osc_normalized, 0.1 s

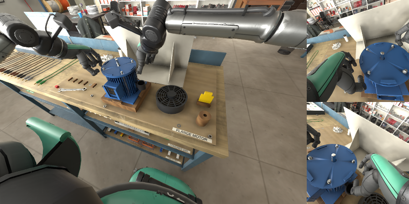R 474 238 168, -12 30 -95, 93 38 1, 22, tips 16 21 106, 17 73 107, 7 43 71, -10 40 63, -21 39 57. L 411 392 170, 12 -30 -95, -93 -37 0, 19, tips 21 -24 106, 17 -73 107, 6 -43 74, -10 -40 66, -21 -39 60. Base. Head 21 43. Camera 139 30 412, 58 26 -77, 36 -93 -5

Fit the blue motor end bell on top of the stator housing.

[-0.001, -0.003, -0.001, 0.000, 0.000, 0.000, 0.50, 0.000, 0.000, 0.000, 0.000, 0.000, 0.000, 0.000, 0.000, 0.000, 0.000, 0.000, 0.000, -0.006, -0.002, 0.000, 0.000, 0.000, 0.000, 0.000, 0.000, 0.000, 0.51, 0.000, 0.000, 0.000, 0.000, 0.000, 0.000, 0.000, 0.000, 0.000, 0.000, 0.000, 0.000, 0.000, 0.000, 0.000, 0.000, 0.000, 0.000, 0.000, 0.000]
